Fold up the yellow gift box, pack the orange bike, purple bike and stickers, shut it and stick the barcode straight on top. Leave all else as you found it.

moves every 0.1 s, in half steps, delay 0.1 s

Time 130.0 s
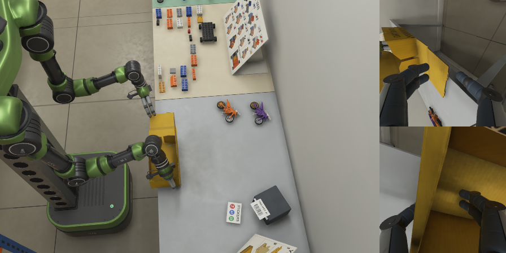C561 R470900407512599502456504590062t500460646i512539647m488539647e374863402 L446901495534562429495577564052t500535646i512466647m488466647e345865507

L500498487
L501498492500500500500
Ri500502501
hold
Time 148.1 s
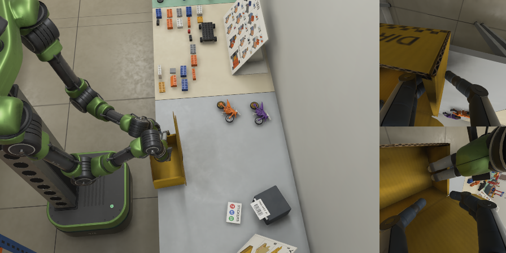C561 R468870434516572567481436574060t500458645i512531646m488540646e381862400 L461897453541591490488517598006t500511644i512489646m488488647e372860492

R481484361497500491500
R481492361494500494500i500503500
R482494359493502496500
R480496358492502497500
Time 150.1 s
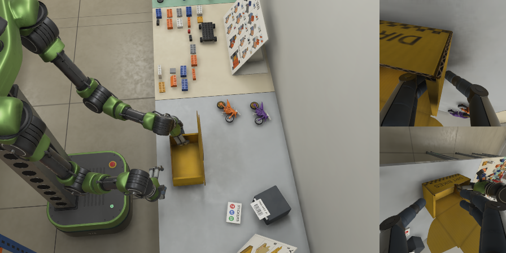C561 R464867394521574564477440577065t500458645i512541647m488540646e379862392 L487897455540591488493517598006t500512644i512489646m488488647e390852486

Lt500504500i500496499m500496499
Lt500505501i500494500m500494500
Lt500505501
Li500496501m500497500
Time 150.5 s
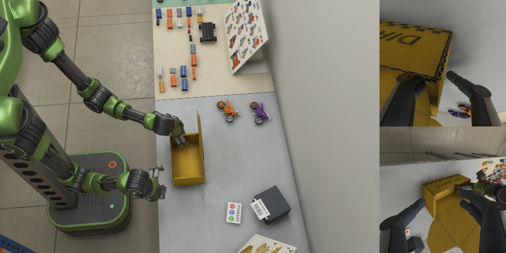C561 R464867394521574564477440577065t500458645i512541647m488540646e379862392 L488897455540591488492516598016t500517645i512484646m488483647e391852486

hold
Lt500502500
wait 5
R499498504
L497498503
hold
hold
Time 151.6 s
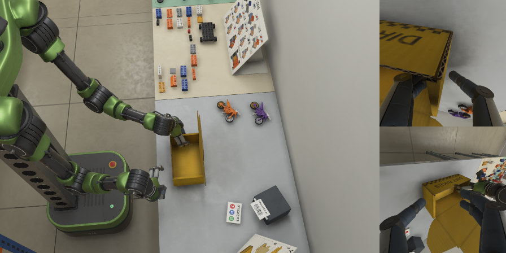C561 R464867394521574564477440577065t500458645i512541647m488540646e379862392 L487897455540591488492517598022t500521645i512481647m488481646e391852486

hold
R508468475489514488500t500496500i500504500m500504500 L496452501t500504500i500495500m500495500
R517438449480528477500 L494404500
R525416424473540468500t500488500i500512500m500512500 L492366499499502497500t500508500i500492500m500492500
R529410415471546467500t500497500i500503500m500504500 L491358503496500494500t500504500i500496500m500496500
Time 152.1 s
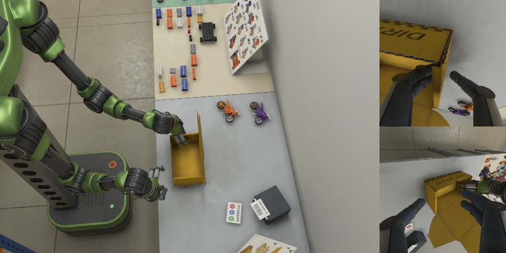C561 R466862389532576557480447582072t500455645i512544647m488544647e379862391 L487889455540591488493517598030t500524645i512477647m488477647e392851485

R533414408469550473500t500491500i500509500m500509500 L494384519484486484500t500510500i500489500m500490500
R537422403470552477500t500485500i500515500m500515500 L496418537468468475500t500504500i500496500m500496500
R543436396472556484500t500484500i500516500m500516500 L500446551456452468500t500510500i500489500m500489500
R544452393476560490500 L502456558450444466500t500504500i500496500m500496500
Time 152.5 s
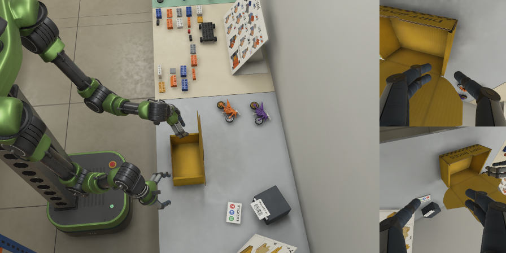C561 R473849373555577532497463593100t500441646i512558647m488558647e384860390 L487871458550585483486527595046t500532645i512469647m488469647e390853488

R546470387478564495500 L504462558449440468500t500511500i500489500m500489500
R548488383480568497500 L504464558449440470500t500503500i500497500m500497500
R550502382478568497500 L504468556448438472500t500510500i500490500m500490500
R548512389478566497500 L504470556448436474500t500504500i500496500m500496500
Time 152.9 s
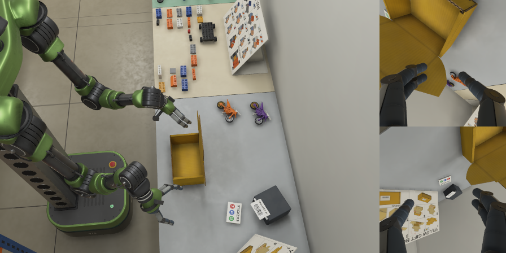C561 R481844354564577502529473592114t500434646i512565647m488565647e393857387 L488864467570569481465556575062t500540645i512461647m488461647e384857494

R533512420484548497500 L503476554448436478500t500511500i500489500m500489500
R517508455 L503478554449436483500t500503500i500496500m500496500
L503484547453440489500t500510500i500490500m500490500
L504486544458446492500t500516500i500484500m500484500
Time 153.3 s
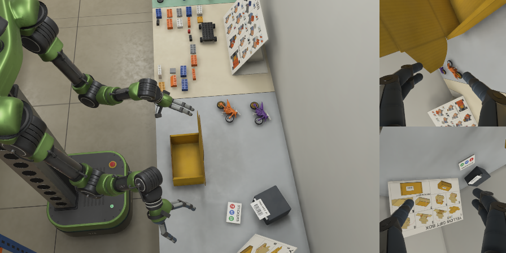C561 R487846342563575480551480584114t500434646i512565647m488565647e397855386 L489860475582556490452578541079t500549646i512452647m488452647e380859498

L504490544458444494500t500522500i500477499m500481500
L506492546454440497500t500523497i500474496m500477497
L507496549453434501500t500524492i500476492m500475492
L507498549453432503500t500516493
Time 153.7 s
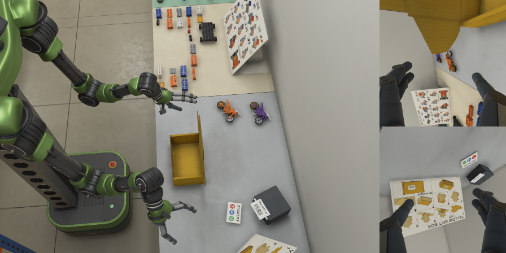C561 R487846341563575480551480583114t500434646i512565647m488565647e397855386 L490859483585552504447585505126t500574644i512425645m488428646e381859500

L506502551452430505500
L506504551453430508500i500497498
L507506549456434511500m500499499
L506510544460440512500
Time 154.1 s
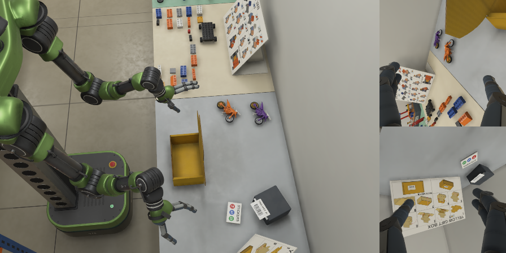C561 R487846341563575480551480583114t500434646i512565647m488565647e397855386 L492859491579558521451579463126t500586639i512414640m488414640e385857501

L507514542461442515500
L508516545461440516500
L509520547458438520500
L510522552455434521500
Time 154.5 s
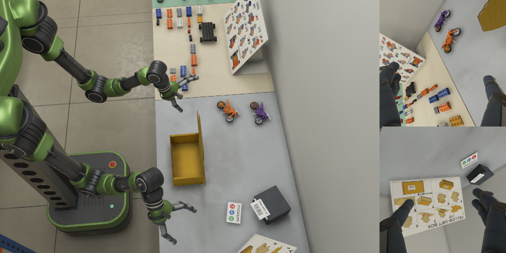C561 R487846341563575480551480583114t500434646i512565647m488565647e397855386 L493862497567568530461567436126t500587638i512414640m488414639e389856502

L510528552453434520500
L509530554453432520500
L508536553453432522500
L509538554453432522500
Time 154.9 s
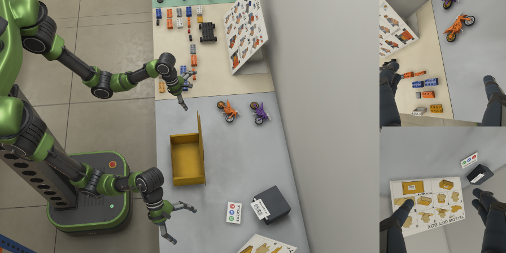C561 R487846341563575480551480583114t500434646i512565647m488565647e397855386 L494867506544584532487541410126t500587638i512414639m488414639e396852507

L509542556453434522500
L509544556453434522500
L508546558451434521500
L508544553453436520500
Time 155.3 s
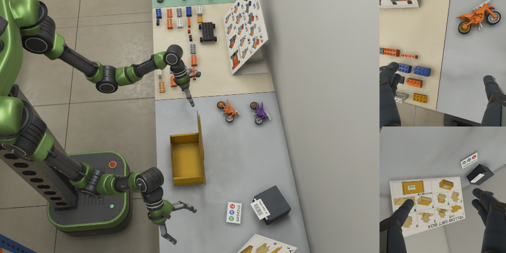C561 R487846341563575480551480583114t500434646i512565647m488565647e397855386 L495874514523595520518516403126t500587638i512414639m488414639e400850514

L504530539466454514500
L501516523
hold
hold
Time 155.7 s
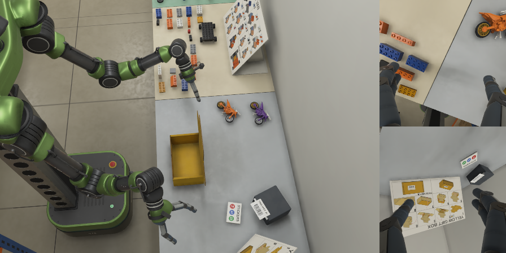C561 R487846341563575480551480583114t500434646i512565647m488565647e397855386 L496879520512599507541501409126t500587638i512414639m488414639e401849518

L498500499500498500500
hold
hold
hold
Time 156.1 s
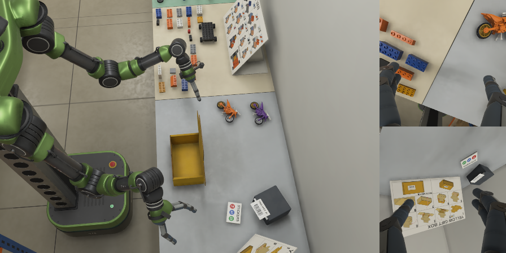C561 R487846341563575480551480583114t500434646i512565647m488565647e397855386 L496880520512599506542501409126t500587638i512414639m488414639e401849518

B506496500
B517488500
B529480499
B538474499
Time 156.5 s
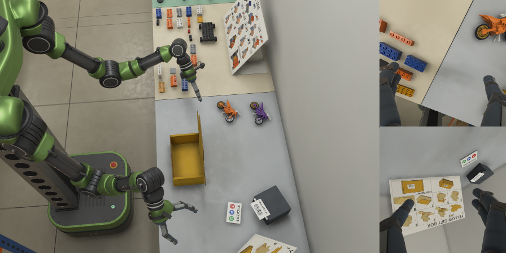C561 R490845339563575479551480583114t500434646i512565647m488565647e404855382 L500879518512599506542500409126t500587638i512414639m488414639e408849514

B544470499
B547468499
B546468498
B542471498
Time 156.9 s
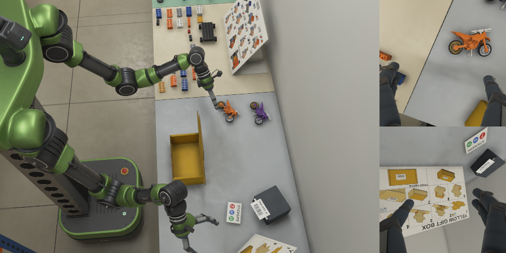C561 R509847328562575479552480583114t500434646i512565647m488565647e419855373 L519880506512599506541501409126t500587638i512414639m488414639e424849504

R492494504498500499500 B535475499
B527482500
R494494504 B516489500
hold
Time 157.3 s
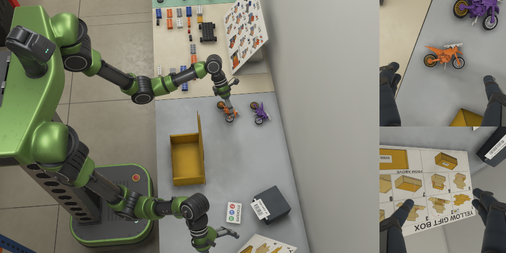C561 R527847316562575479552480583114t500434646i512565647m488565647e436856362 L537880495512599507541501409126t500587638i512414639m488414639e441849493

hold
hold
hold
hold
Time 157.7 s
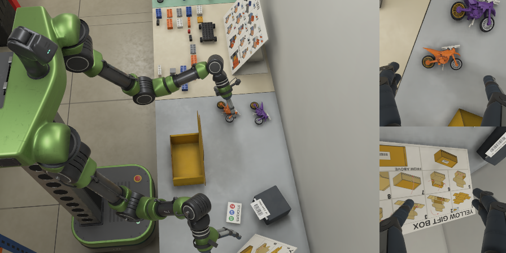C561 R525845317563575478552480583114t500434646i512565647m488565647e436856362 L536879495512599506541501409126t500587638i512414639m488414639e441849493

hold
hold
hold
L495496503
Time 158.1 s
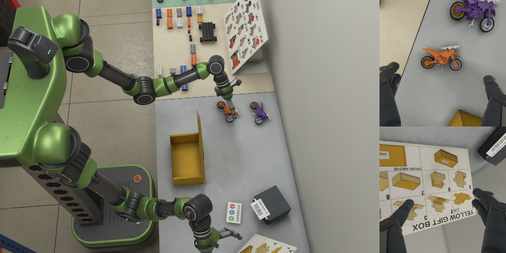C561 R527846316562575479552481583114t500434646i512565647m488565647e437855362 L537880495512599506541501409126t500587638i512414639m488414639e442849493

hold
hold
hold
L497532503
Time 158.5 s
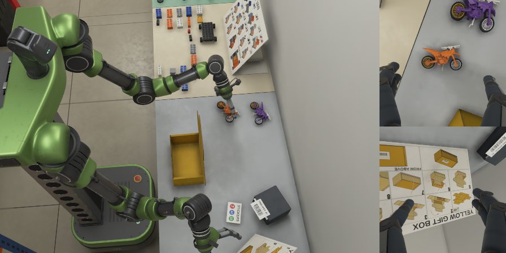C561 R526846316563575479552480583114t500434646i512565647m488565647e437855362 L537880495512599506541501409126t500587638i512414639m488414639e442849493

L496566505498498499500
L494596506
L493602508499496497500
L494584506
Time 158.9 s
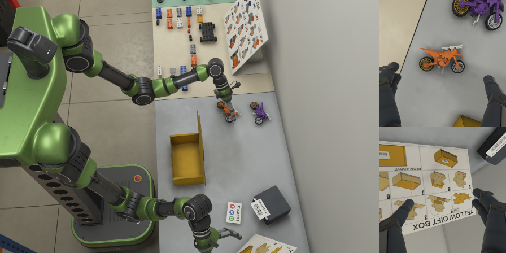C561 R526846316563575479552480583114t500434646i512565647m488565647e437855362 L537890496512599506542500409126t500587638i512414639m488414639e439851493

L496560505
L497540501
L497528501t500496503i500505503m500504503
L496512499t500488507i500513507m500511507
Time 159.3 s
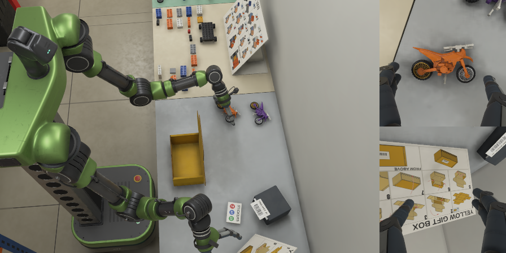C561 R526846316563575479552480583114t500434646i512565647m488565647e437855362 L537900496513599506543500410126t500587639i512414640m488414639e437852493

L496498499t500487507m500512507
Lt500487504i500511504m500513504
Lt500489501i500510502m500512502
Lt500495500m500506501
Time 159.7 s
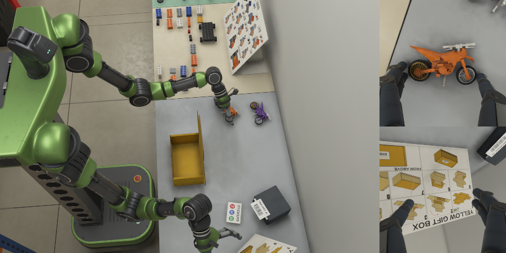C561 R526846316563575479552480583114t500434646i512565647m488565647e437855362 L536900496513599506543500410126t500572645i512427646m488429646e437852493

Lt500498501i500503501m500501500
Lt500493503i500505502m500503501
Lt500488504i500509503m500507502
Lt500485504i500512504m500510503
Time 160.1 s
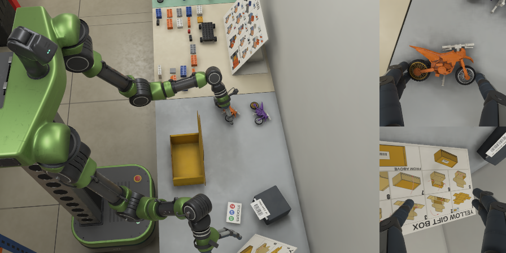C561 R526846316563575479552481583114t500434646i512565647m488565647e437855362 L536900496513599506543500410125t500572645i512428646m488431646e437852493

Lt500487504
Li500513504m500510503
Lt500487503
hold
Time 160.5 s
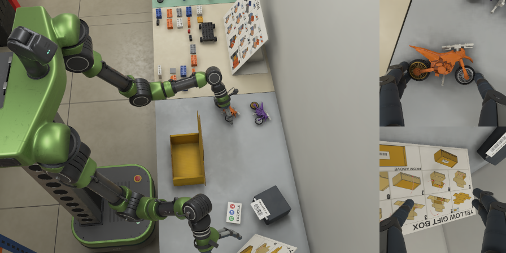C561 R526846316563575479552480583114t500434646i512565647m488565647e437855362 L536900496513599506543500410123t500570645i512428646m488431647e437852493

hold
L497490501
L497478501
L497452501
L491430503500502500500
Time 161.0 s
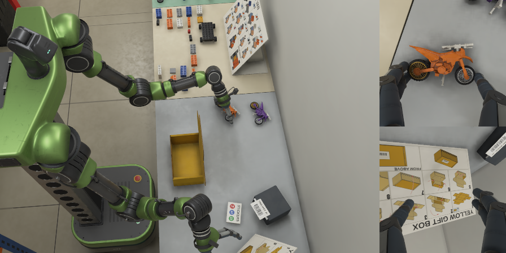C561 R526846316563575479552481583114t500434646i512565647m488565647e437855362 L536898496513599506543500410123t500570645i512428646m488431647e437852493

L456426513497504497500
L413434526496510492500
L378446537493512489500
L362450540493514489500
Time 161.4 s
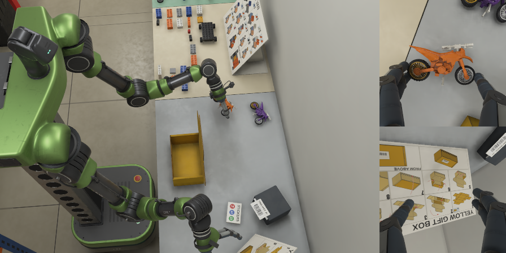C561 R527846316563575479552480583114t500434646i512565647m488565647e437855362 L526887499516599504539497408123t500570645i512428646m488431647e429856494

L356452540491514489500
L354452540492514487500
L353452535492512485500
L351450528492508480500
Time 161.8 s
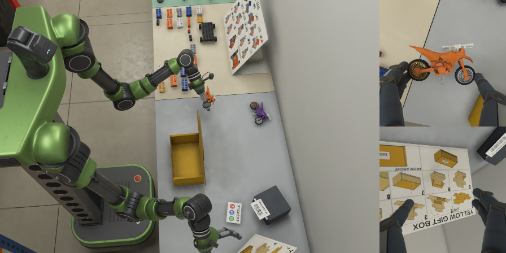C561 R526846316563575479552480583114t500434646i512565647m488565647e437855362 L504879505524597498532490406123t500570645i512428646m488431647e412862493

L351450518492504474500
L351448503493502470500
L361450475494504473500
L378452442497508478500
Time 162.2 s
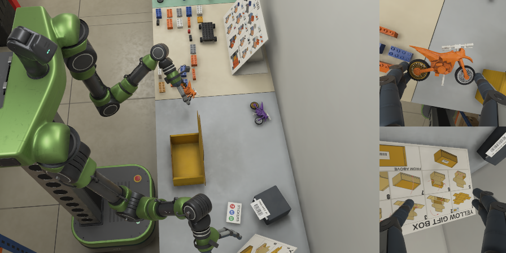C561 R526846316563575479552480583114t500434646i512565647m488565647e437855362 L481871506538592494528482406123t500570645i512428646m488431647e392865485

L414464404501516492500
L447476375505522504500
L478488358508524513500
L497498351509522516500
